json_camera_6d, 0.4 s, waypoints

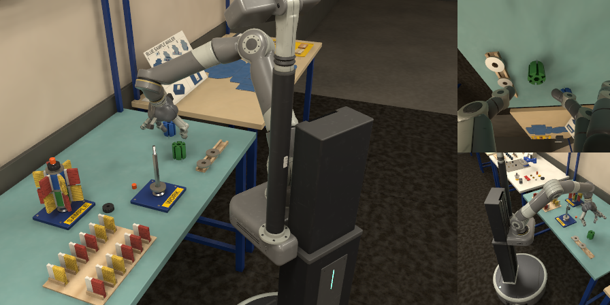R -219 -84 1787, 20 58 79, -86 -27 42, 72, tips 0 -49 176, 30 125 157, 0 46 178, -30 125 157. Base. Camera 986, -1 -86 -51
{"arm": {"position": [-0.219, -0.084, 1.787], "rotation": [-0.460, 0.767, -0.447, -0.865, -0.274, 0.421], "gripper": 0.072, "thumb": [0.000, -0.049, 0.176], "index": [0.030, 0.125, 0.157], "middle": [0.000, 0.046, 0.178], "ring": [-0.030, 0.125, 0.157]}, "base": [0.000, 0.000, 0.000]}

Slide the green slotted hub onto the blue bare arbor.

{"arm": {"position": [-0.208, -0.066, 1.850], "rotation": [-0.463, 0.768, -0.443, -0.865, -0.283, 0.414], "gripper": 0.072, "thumb": [0.000, -0.050, 0.176], "index": [0.030, 0.124, 0.158], "middle": [0.000, 0.046, 0.178], "ring": [-0.030, 0.124, 0.157]}, "base": [0.000, 0.000, 0.000]}
